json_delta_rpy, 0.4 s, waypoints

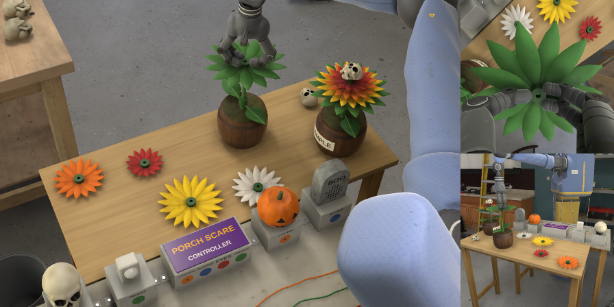R 738 -800 287, 3 -1 -100, 96 27 3, 16, tips 0 -21 158, 15 18 160, -15 18 160. Base. Camera 99 415 1499, 32 -57 -76, -86 -51 2

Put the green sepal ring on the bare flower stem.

{"arm": {"position": {"x": 0.4, "y": 0.6, "z": -23.1}, "rotation": {"roll": -0.1, "pitch": 0.0, "yaw": 0.1}, "grip": 0.01, "thumb": {"thumb_x": 0.0, "thumb_y": 3.7, "thumb_z": -1.4}, "index": {"index_x": 0.0, "index_y": -3.8, "index_z": -1.8}, "middle": {"middle_x": 0.0, "middle_y": -4.2, "middle_z": -2.1}}, "base": {"forward": -0.1, "left": 0.0, "turn_left": 0.0}}
